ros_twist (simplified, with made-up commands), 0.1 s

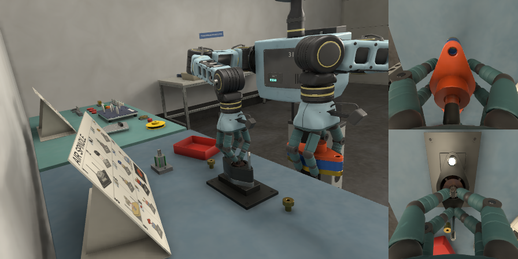R 478 61 967, 0 0 -100, 99 -13 0, 6, tips 18 -11 131, 19 11 131, -19 7 130, -19 -4 130. L 512 329 1030, 0 0 -100, 99 -13 0, 42, tips 19 28 130, 19 -30 131, -19 -30 131, -19 28 131. Base. Camera 1025 597 1297, -58 -76 -30, -77 63 -11

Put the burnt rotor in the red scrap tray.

right_twist: {linear: {x: 0.001, y: 0.000, z: 0.080}, angular: {x: 0.00, y: 0.00, z: 0.00}}
right_gripper: {position: 0.000}
right_thumb: {thumb_x: 0.000, thumb_y: 0.000, thumb_z: 0.000}
right_index: {index_x: 0.000, index_y: 0.000, index_z: 0.000}
right_middle: {middle_x: 0.000, middle_y: 0.000, middle_z: 0.000}
right_ring: {ring_x: 0.000, ring_y: 0.000, ring_z: 0.000}
left_twist: {linear: {x: 0.000, y: 0.000, z: 0.000}, angular: {x: 0.00, y: 0.00, z: 0.00}}
left_gripper: {position: 0.027}
left_thumb: {thumb_x: 0.000, thumb_y: 0.000, thumb_z: 0.000}
left_index: {index_x: 0.000, index_y: 0.000, index_z: 0.000}
left_middle: {middle_x: 0.000, middle_y: 0.000, middle_z: 0.000}
left_ring: {ring_x: 0.000, ring_y: 0.000, ring_z: 0.000}
cmd_vel: {linear: {x: 0.000, y: 0.000}, angular: {z: 0.00}}
